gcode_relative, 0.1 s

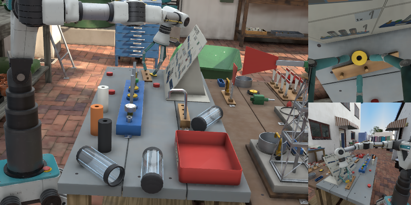R 650 31 30, -23 8 -97, -88 -44 17, 54, tips 0 -33 199, 29 16 199, -29 17 199. Base. Camera -129 -1680 574, 40 85 -36, 91 -40 6

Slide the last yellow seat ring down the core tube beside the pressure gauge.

G91 G1 X0.2 Y-0.7 Z-4.0 A0.0 B0.0 C0.0 S54.5
